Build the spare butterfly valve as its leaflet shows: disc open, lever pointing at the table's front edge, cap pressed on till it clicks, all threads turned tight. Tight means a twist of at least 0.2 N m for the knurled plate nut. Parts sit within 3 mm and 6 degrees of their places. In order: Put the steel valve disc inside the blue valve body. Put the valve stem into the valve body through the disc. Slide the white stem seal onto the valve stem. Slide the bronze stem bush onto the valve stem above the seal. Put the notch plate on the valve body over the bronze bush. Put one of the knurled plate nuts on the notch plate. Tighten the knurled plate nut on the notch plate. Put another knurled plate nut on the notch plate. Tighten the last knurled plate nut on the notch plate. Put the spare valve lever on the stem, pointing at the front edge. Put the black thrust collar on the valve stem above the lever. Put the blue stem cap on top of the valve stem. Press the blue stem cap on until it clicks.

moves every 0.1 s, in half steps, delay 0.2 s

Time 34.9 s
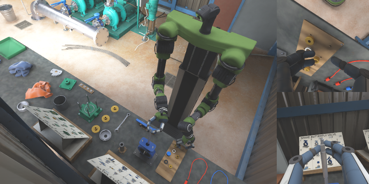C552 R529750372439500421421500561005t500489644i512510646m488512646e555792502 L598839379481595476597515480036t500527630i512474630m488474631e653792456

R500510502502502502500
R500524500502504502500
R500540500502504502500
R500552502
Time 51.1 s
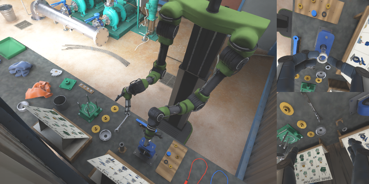C552 R480777433465587465558491419126t500425645i512574646m488574647e551760506 L528785371500600500457500410020t500518629i512484631m488479630e609751427

L500534498
L502538500
L502540500
L504540501
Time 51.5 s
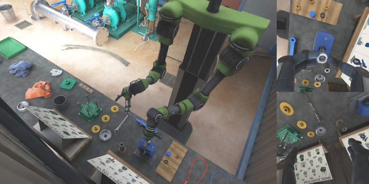C552 R480777433465587465557491419126t500425645i512574646m488574647e551760506 L527790371503600496457498410020t500518629i512484631m488479630e609751428

L502540502
L502538502
L502534502
L502530502
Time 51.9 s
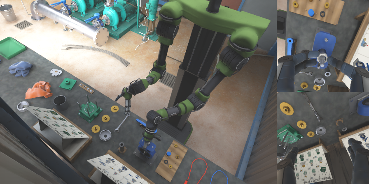C552 R480777433465587465557491419126t500425645i512574646m488574647e551760506 L528796370503600496457498410020t500518629i512484631m488479630e610752429

L502526502
L502518502
hold
hold
